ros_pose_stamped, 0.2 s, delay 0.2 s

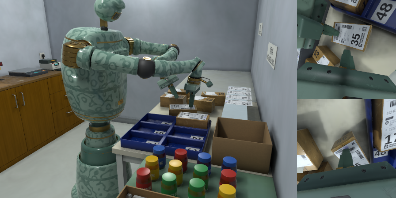R 529 88 79, -10 1 -100, -7 -100 0, 0. L 439 119 109, 52 -7 -85, -84 -23 -50, 0. Base. Camera 753 -1065 475, -36 88 -30, 93 37 -2
right_pose: {position: {x: 0.5289, y: 0.0884, z: 0.0791}, orientation: {x: -0.998, y: 0.035, z: 0.048, w: 0.004}}
right_gripper: {position: 0.0000}
left_pose: {position: {x: 0.4393, y: 0.1195, z: 0.1094}, orientation: {x: -0.750, y: 0.602, z: -0.234, w: 0.144}}
left_gripper: {position: 0.0000}
base: {forward: 0.0000, left: 0.0000, turn_left: 0.000}

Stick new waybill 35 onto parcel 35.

right_pose: {position: {x: 0.4954, y: 0.0786, z: 0.0822}, orientation: {x: -0.997, y: -0.073, z: 0.019, w: 0.002}}
left_pose: {position: {x: 0.4438, y: 0.1837, z: 0.1204}, orientation: {x: -0.688, y: 0.694, z: -0.180, w: 0.114}}
left_gripper: {position: 0.0158}
base: {forward: 0.0000, left: -0.0001, turn_left: 0.000}
